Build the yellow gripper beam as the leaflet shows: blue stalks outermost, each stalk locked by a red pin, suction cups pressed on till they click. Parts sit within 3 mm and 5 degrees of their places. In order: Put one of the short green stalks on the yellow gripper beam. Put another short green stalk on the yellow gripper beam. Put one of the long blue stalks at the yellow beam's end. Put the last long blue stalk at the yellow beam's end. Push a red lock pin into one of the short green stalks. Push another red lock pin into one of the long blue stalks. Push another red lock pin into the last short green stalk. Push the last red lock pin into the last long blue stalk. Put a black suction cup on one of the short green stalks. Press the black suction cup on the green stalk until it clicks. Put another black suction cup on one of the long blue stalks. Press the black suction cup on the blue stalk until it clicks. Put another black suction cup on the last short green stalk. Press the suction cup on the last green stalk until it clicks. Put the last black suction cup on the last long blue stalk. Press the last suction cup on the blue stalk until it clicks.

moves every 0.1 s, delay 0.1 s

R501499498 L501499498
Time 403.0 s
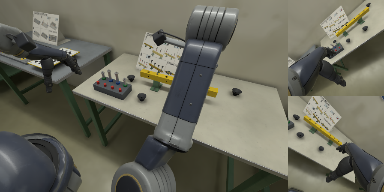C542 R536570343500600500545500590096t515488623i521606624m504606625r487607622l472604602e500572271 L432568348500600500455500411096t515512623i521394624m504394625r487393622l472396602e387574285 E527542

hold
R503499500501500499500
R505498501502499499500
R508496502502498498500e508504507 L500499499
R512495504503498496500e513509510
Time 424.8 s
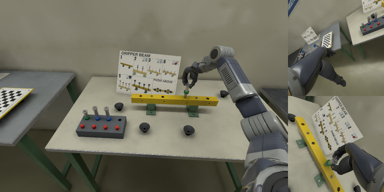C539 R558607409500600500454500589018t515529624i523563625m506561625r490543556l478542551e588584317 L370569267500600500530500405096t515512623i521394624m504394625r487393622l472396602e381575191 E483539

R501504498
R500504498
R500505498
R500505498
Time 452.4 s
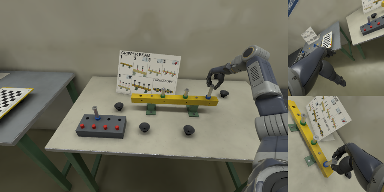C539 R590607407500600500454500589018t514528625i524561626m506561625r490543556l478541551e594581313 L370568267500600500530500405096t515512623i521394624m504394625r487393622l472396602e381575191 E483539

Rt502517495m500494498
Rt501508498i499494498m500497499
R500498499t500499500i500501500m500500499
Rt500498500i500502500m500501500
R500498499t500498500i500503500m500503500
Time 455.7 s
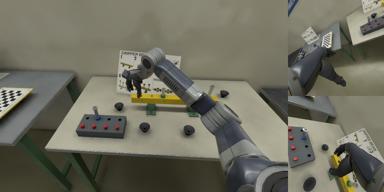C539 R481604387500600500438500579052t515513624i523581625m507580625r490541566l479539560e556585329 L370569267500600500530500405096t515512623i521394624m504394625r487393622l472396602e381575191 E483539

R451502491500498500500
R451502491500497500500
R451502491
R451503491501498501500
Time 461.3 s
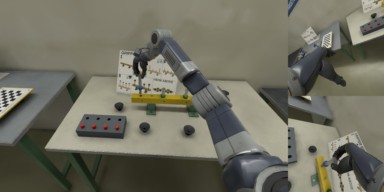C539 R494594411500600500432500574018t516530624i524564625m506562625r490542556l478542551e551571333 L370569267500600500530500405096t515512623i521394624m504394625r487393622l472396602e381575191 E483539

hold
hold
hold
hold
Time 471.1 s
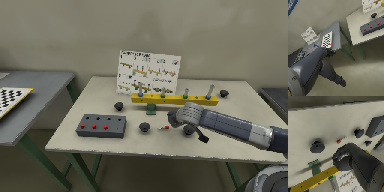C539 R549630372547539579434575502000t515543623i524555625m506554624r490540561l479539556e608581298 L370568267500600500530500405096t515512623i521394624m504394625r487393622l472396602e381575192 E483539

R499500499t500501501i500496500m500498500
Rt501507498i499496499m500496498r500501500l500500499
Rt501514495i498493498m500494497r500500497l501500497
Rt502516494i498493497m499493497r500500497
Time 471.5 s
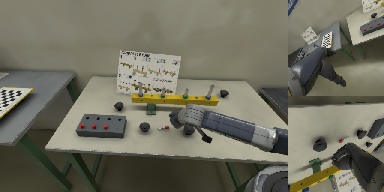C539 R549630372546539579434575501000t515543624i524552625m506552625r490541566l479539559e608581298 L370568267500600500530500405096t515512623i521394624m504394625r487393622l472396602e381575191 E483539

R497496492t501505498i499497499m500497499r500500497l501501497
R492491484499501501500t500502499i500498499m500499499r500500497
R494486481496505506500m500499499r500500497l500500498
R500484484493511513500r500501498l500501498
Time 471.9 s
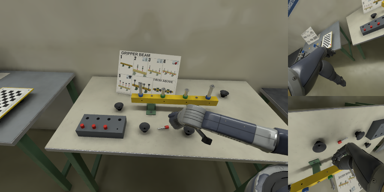C539 R546628367547542578432574501000t515543624i524552625m506552625r490540561l479540555e608580297 L370568267500600500530500405096t515512623i521394624m504394625r487393622l472396602e381575191 E483539

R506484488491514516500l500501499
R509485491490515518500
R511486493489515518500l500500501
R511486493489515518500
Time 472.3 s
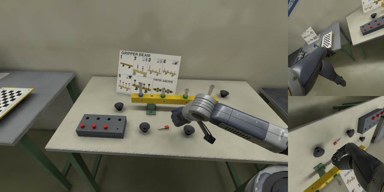C539 R549622362548564560417555508000t515543624i524552625m506552625r490541560l479541554e611582292 L370568267500600500530500405096t515512623i521394624m504394625r487393622l472396602e381575191 E483539

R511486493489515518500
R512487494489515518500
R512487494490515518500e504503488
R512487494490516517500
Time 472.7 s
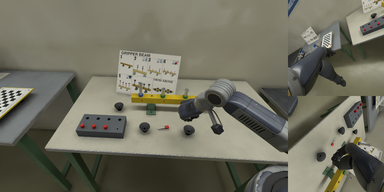C539 R553617358539584537408533520000t515543624i524552625m506552625r490541560l479541555e613584287 L370568267500600500530500405096t515512623i521394624m504394625r487393622l472396602e381575191 E483539

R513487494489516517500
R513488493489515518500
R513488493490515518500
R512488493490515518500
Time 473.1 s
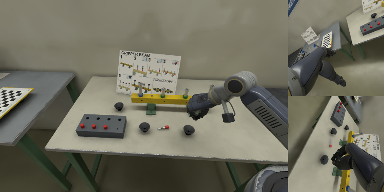C539 R558612355520597515409513538000t515543624i524552625m506552625r490541560l479541555e614587281 L370568267500600500530500405096t515512623i521394624m504394625r487393622l472396602e381575191 E483539

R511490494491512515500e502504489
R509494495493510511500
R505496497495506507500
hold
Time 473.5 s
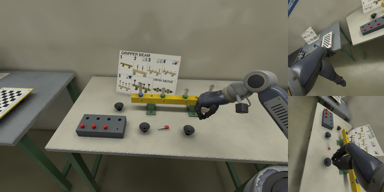C539 R561608352501600501415500553000t515543624i524552625m506552625r490541560l479541555e614589278 L369568267500600500530500405096t515512623i521394624m504394625r487393622l472396602e381575192 E483539

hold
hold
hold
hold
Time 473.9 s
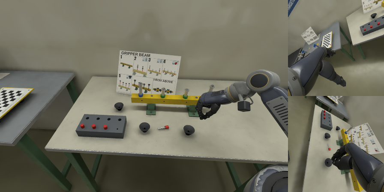C539 R561608352500600500415500553000t515543624i524552625m506552625r490541560l479541555e614589278 L369568267500600500530500405096t515512623i521394624m504394625r487393622l472396602e381575192 E483539

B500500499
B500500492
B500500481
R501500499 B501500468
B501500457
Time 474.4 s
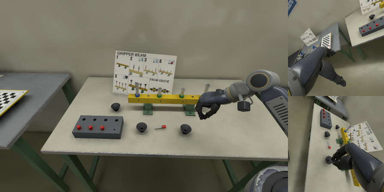C539 R561608353500600500415500553000t515543624i524552625m506552625r490541560l479541555e614589278 L370568267500600500530500405096t515512623i521394624m504394625r487393622l472396602e381575192 E483539

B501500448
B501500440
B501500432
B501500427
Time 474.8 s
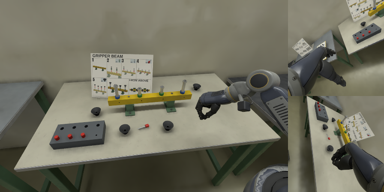C539 R561608352500600500415500553000t515543624i524552625m506552625r490541560l479541555e614589278 L370568267500600500530500405096t515512623i521394624m504394625r487393622l472396602e381575191 E483539

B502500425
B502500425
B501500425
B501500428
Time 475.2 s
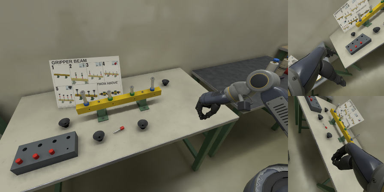C539 R561608352500600500415500553000t515543624i524552625m506552625r490541560l479541555e614589277 L370569267500600500530500405096t515512623i521394624m504394625r487393622l472396602e381575191 E483539

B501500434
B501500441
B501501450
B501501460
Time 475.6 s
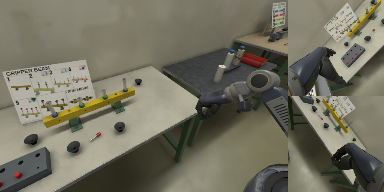C539 R561608352500600500415500553000t515543624i524552625m506552625r490541560l479541555e614589278 L369568267500600500530500405096t515512623i521394624m504394625r487393622l472396602e380575191 E483539

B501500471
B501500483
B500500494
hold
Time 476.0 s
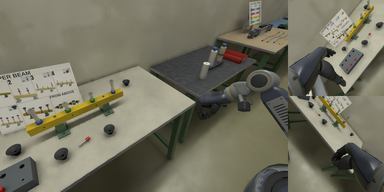C539 R561608352500600500415500553000t515543624i524552625m506552625r490541560l479541555e614589277 L369568267500600500530500405096t515512623i521394624m504394625r487393622l472396602e381575191 E483539

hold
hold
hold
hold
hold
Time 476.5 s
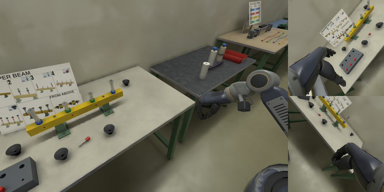C539 R561608352500600500415500553000t515543624i524552625m506552625r490541560l479541555e614589278 L369568267500600500530500405096t515512623i521394624m504394625r487393622l472396602e381575191 E483539

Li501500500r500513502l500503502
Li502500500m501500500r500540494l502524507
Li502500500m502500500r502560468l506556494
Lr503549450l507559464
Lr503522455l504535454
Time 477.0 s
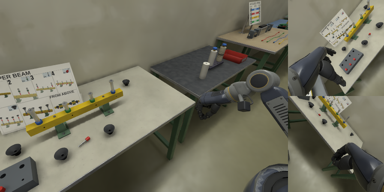C539 R561608352500600500415500553000t515543624i524552625m506552625r490541560l479541555e614589278 L369568267500600500530500405096t515512623i523394624m505394625r488450601l476442604e381575191 E483539

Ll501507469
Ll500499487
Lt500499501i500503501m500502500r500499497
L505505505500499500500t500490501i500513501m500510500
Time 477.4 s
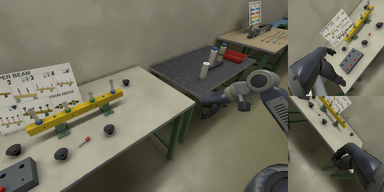C539 R561608352500600500415500553000t515543624i524552625m506552625r490541560l479541555e614589278 L369568267500600500530500405096t515512623i523395624m506394625r490460567l478461561e381575191 E483539

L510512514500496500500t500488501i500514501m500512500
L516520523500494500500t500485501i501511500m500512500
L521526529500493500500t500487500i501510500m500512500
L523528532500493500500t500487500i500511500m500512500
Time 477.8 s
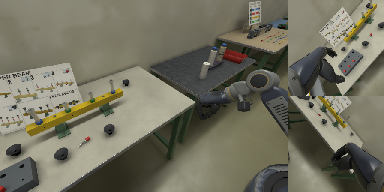C539 R561608352500600500415500553000t515543624i524552625m506552625r490541560l479541555e614589278 L374575275500600499536499407073t515497625i524410626m506408625r490459566l479461560e379578196 E483539

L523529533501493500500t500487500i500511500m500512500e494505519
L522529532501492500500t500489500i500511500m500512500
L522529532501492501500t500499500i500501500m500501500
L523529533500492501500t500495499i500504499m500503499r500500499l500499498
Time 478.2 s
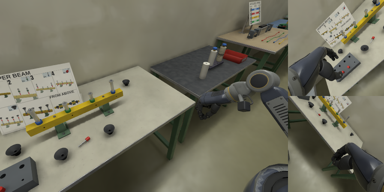C539 R561608352500600500415500553000t515543624i524552625m506552625r490541560l479541555e614589278 L384588290500600500547499412043t515482624i524425626m506423625r490459566l479461560e376580206 E483539

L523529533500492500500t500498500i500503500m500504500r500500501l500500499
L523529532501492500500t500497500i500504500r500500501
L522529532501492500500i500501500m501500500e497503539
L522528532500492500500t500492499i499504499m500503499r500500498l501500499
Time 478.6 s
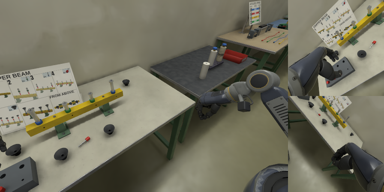C539 R561608352500600500415500553000t515543624i524552625m506552625r490541560l479541555e614589277 L394602305500600500557500418038t515480624i524427626m506427625r490460566l478461559e373582222 E483539

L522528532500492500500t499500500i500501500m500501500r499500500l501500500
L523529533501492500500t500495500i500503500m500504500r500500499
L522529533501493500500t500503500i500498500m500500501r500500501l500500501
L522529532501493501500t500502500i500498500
